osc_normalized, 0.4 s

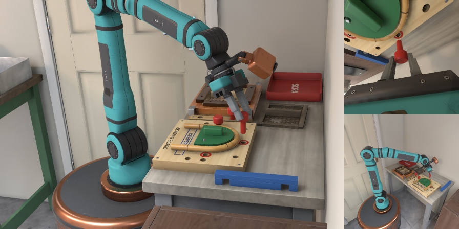R 648 -226 92, 48 -14 -86, 28 96 0, 30. Camera 1065 -1376 608, -46 80 -38, 88 47 -7

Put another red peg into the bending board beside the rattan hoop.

[-0.006, 0.007, -0.001, 0.000, 0.000, 0.000, 0.99]
